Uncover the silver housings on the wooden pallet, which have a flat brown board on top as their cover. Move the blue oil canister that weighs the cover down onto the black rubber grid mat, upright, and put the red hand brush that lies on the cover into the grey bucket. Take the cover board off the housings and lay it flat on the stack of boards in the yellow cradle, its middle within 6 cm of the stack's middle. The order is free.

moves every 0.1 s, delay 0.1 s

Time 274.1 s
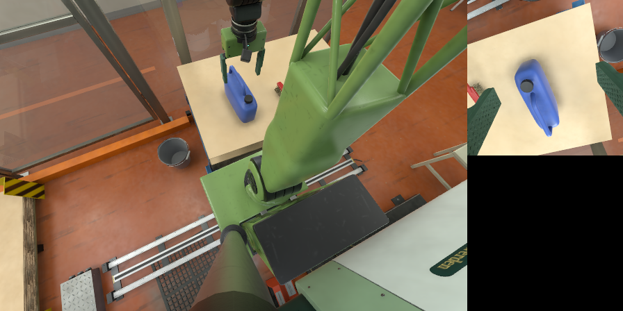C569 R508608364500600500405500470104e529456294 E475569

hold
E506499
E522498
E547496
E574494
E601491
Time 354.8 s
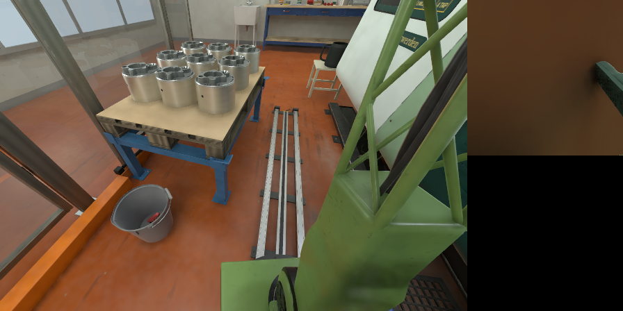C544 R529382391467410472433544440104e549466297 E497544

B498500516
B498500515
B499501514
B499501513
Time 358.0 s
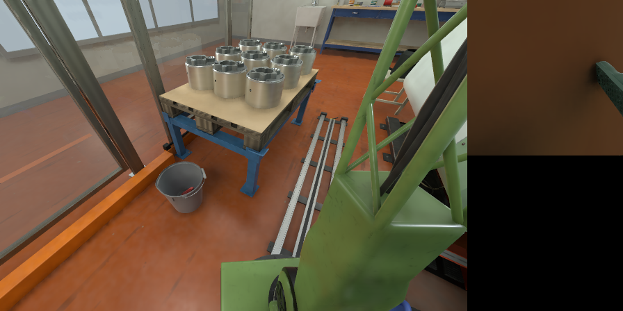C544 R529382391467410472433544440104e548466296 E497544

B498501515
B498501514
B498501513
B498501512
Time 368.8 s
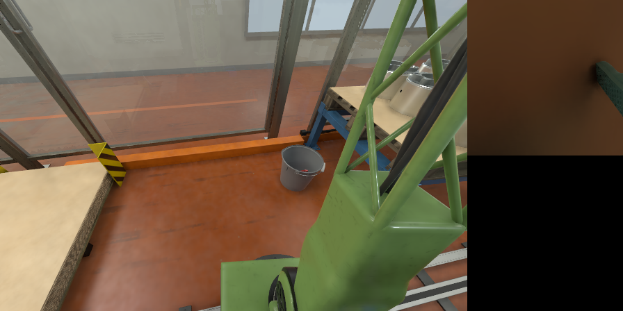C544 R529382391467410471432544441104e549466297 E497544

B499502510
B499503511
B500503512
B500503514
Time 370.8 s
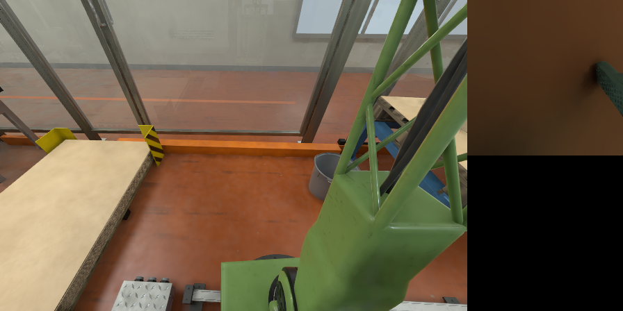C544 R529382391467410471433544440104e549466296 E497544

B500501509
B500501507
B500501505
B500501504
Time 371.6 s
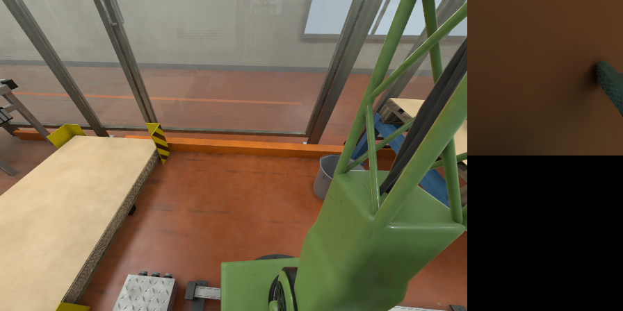C544 R529382391467410471433544441104e548466297 E497544

B501501505
B501501507
B500502509
B500502510
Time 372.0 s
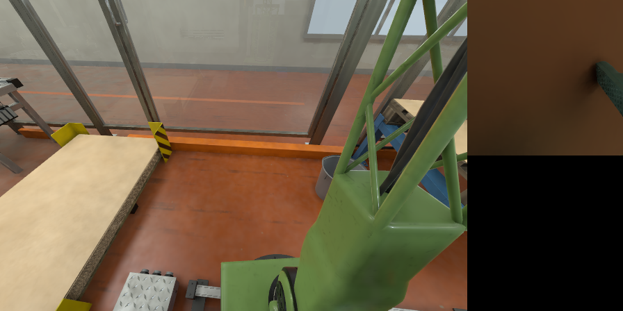C544 R529382391467410472432544441104e548466296 E497544

B500502511
B500502513
B501503514
B501503515
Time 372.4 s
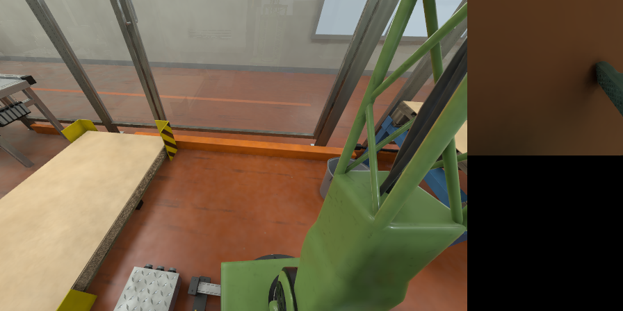C544 R529382391467410471433544440104e548466296 E497544

B500503516
B500503517
B501503517
B501504517
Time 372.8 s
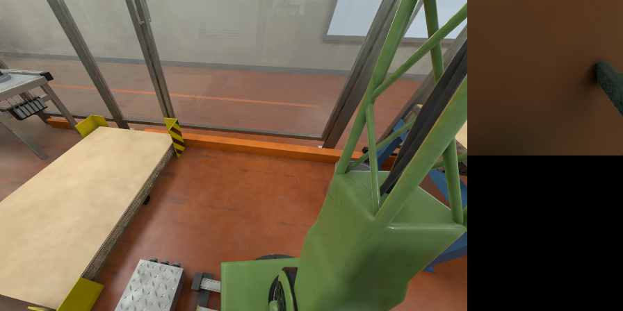C544 R529382391467410472433544440104e549466296 E497544

B501504517
B501503518
B501503518
B501503517
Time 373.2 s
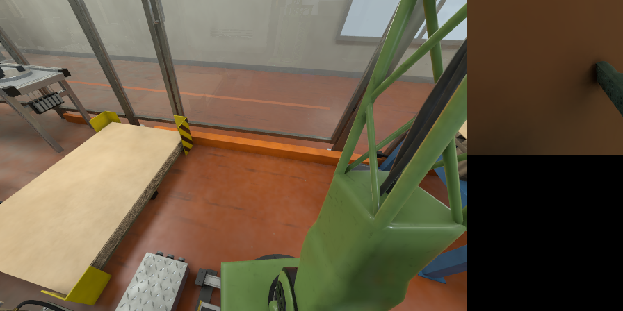C544 R529382391467410472433544440104e549466296 E497544

B501503516
B501503516
B501503515
B501502514
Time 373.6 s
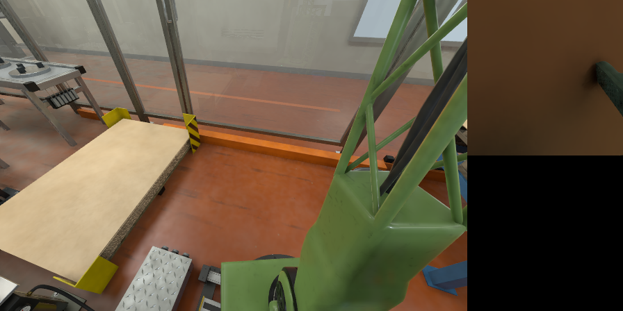C544 R529382391467410471433544440104e548466296 E497544

B500502513
B500502512
B501502510
B501501508
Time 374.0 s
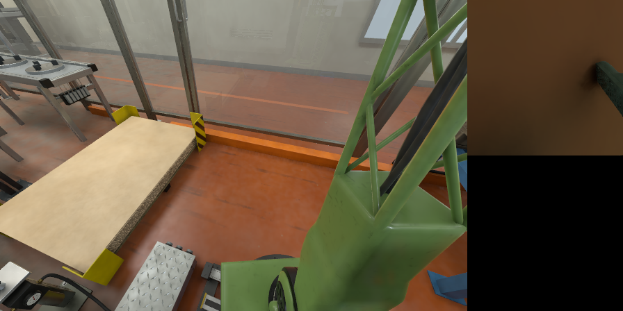C544 R529382391467410471433544440104e548466296 E497544

B501501507
B500501506
B500501504
hold
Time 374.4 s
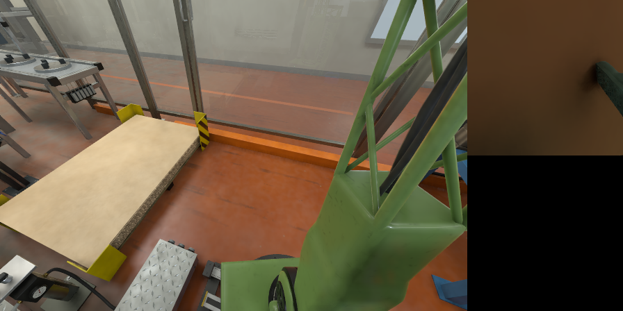C544 R529382391467410471433544440104e549466297 E497544

hold
B500500502
B500501504
B500501505
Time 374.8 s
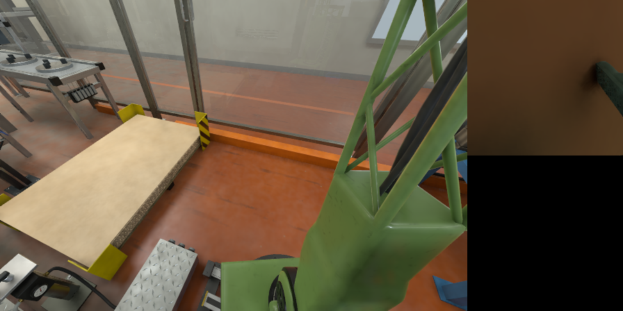C544 R529382391467410472432544441104e548466297 E497544

B501501506
B501501508
B500502510
B500502511
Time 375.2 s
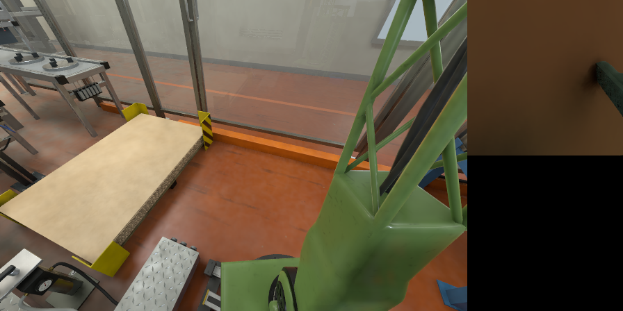C544 R529382391467410472433544441104e548466297 E497544

B501502512
B501502513
B501502515
B501502516
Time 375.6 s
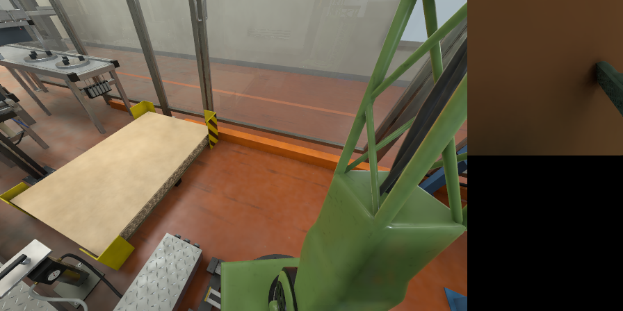C544 R529382391467410472433544440104e548466296 E497544

B501502516
B502502516
B502503517
B501503518
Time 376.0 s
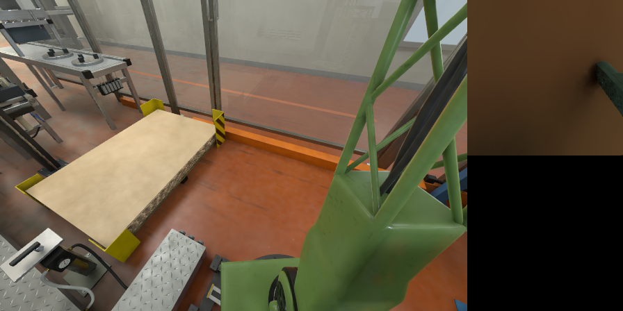C544 R529382391467410472433544440104e549466296 E497544

B501502518
B501502517
B501502517
B502502517
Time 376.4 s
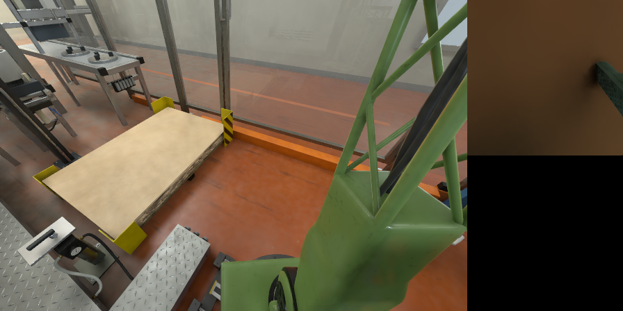C544 R529382391467410472433544440104e548466296 E497544

B502502517
B501502516
B501502515
B501502514
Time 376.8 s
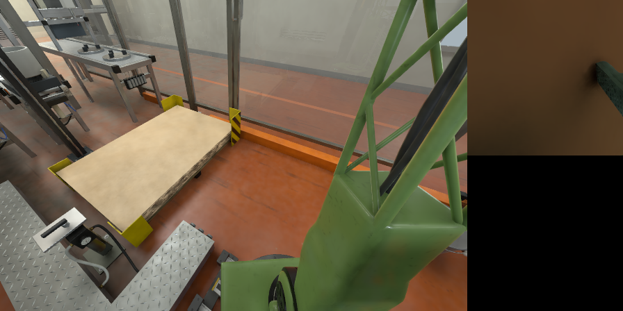C544 R529382391467410472433544440104e549466296 E497544

B501502513
B501501512
B501501510
B501501508
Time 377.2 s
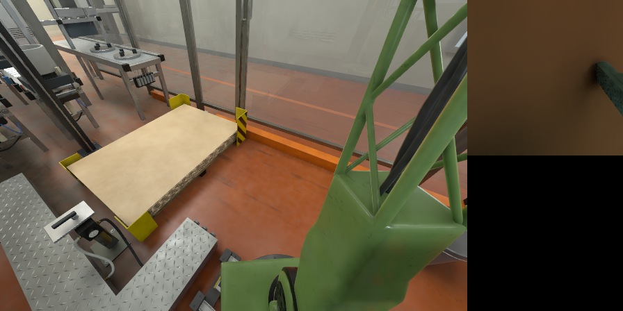C544 R529382391467410471433544440104e549466296 E497544

B501501507
B500501506
B500500504
B500500503
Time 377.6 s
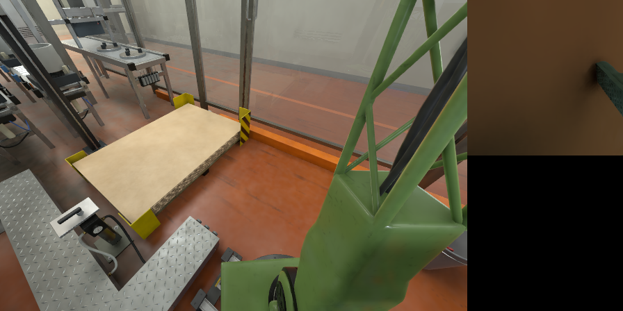C544 R529382391467410471433544441104e548466297 E497544

B500500504
B502501514
B503503531
B503505547
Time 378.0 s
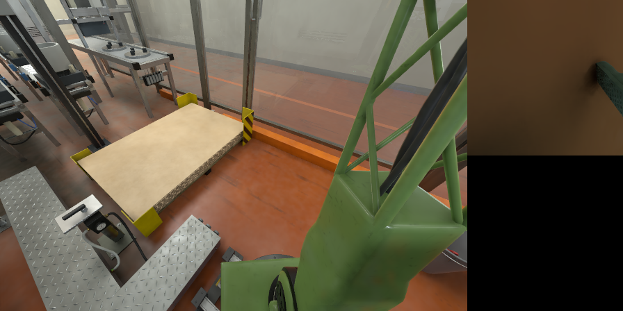C544 R530382391467410472432543441104e549466296 E497544

R494484501483500518500 B504505554
B504504549
B503503535
B501501516
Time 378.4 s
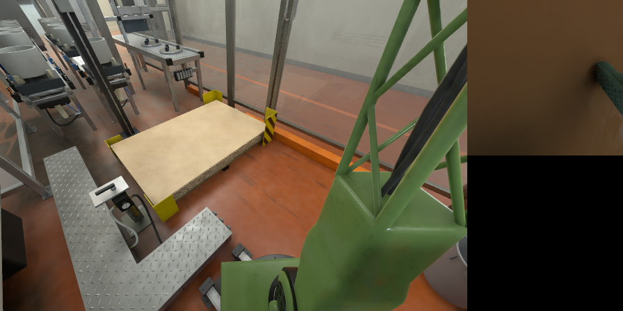C544 R529382391466410473433543439104e549466295 E497544

hold
hold
hold
hold
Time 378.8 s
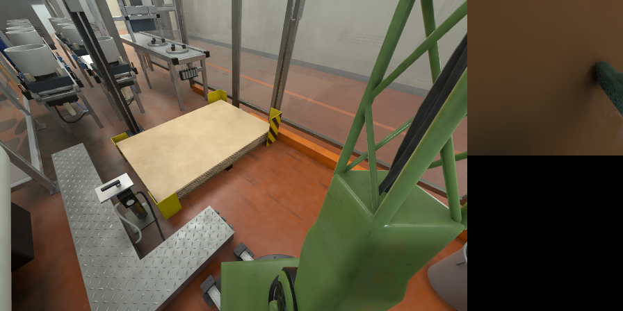C544 R529382391466410472434544439104e548466297 E497544

hold
hold
hold
R501500499500500500500
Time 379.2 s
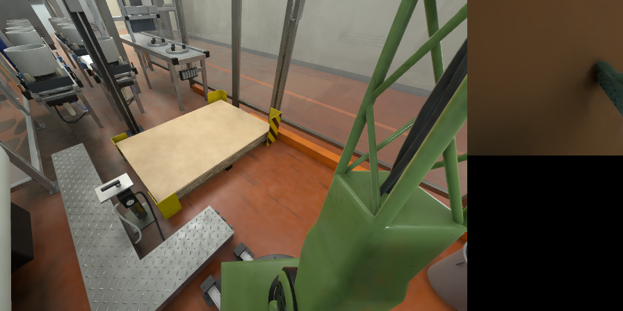C544 R529382391466410472432544441104e548466296 E497544

hold
hold
hold
hold
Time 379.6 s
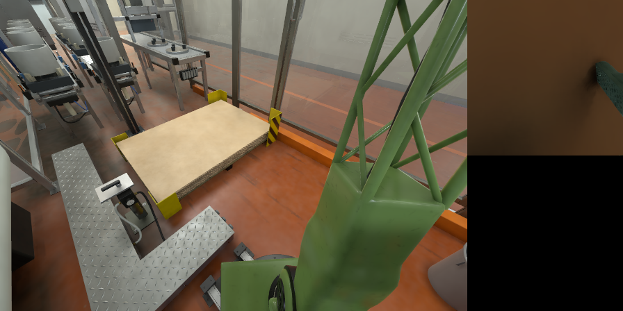C544 R533387393450424458444565448104e552470309 E497544

hold
hold
hold
R497481503
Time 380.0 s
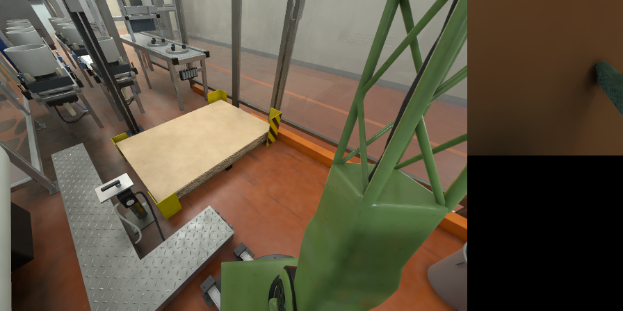C544 R530387390451424458443565450104e552469307 E497544

hold
hold
hold
hold
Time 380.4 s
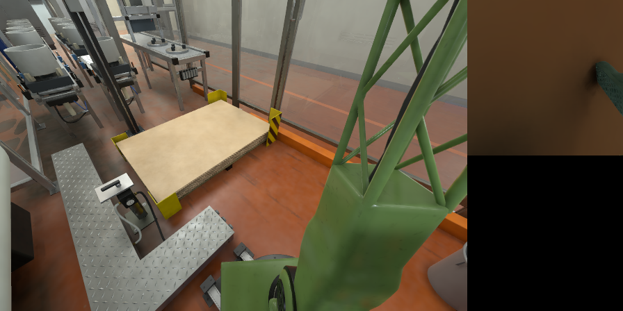C544 R530387390451424458443565449104e552469306 E497544

hold
hold
R497482507481502521500
R497483512481503521500
R497484519481505521500
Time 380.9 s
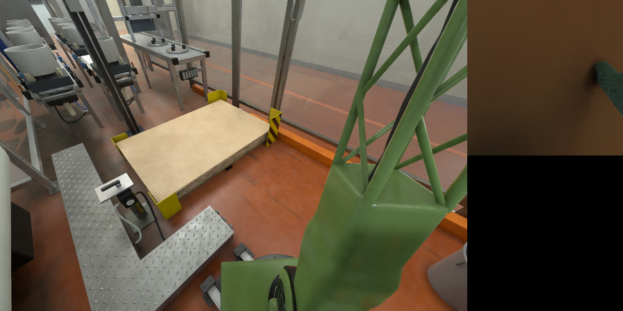C544 R530387391451424458443565450104e552469308 E497544

R496484524481506522500
R494486530480508522500
R492488534480508521500
R489492538482509520500
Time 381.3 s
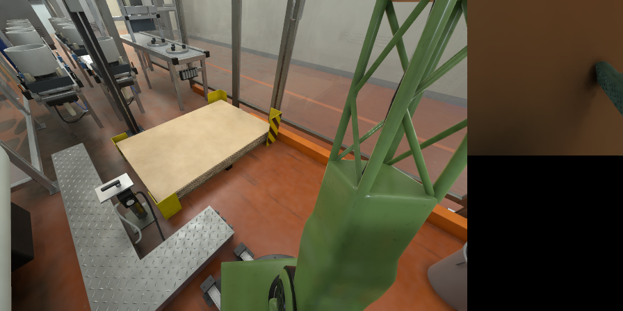C544 R529388401448423463437563455104e553471315 E497544

R487497543483509520500
R483502546484509519500
R478508548485509518500
R474513548487509517500
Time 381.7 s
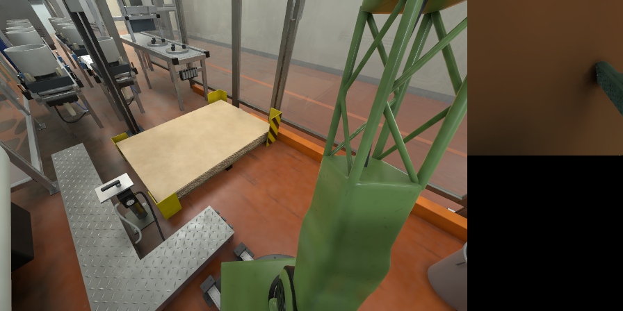C544 R526393419444421475428562469104e553475325 E497544

R473517546489509517500
R470522543491508517500
R467527540492507516500
R467530536494505515500
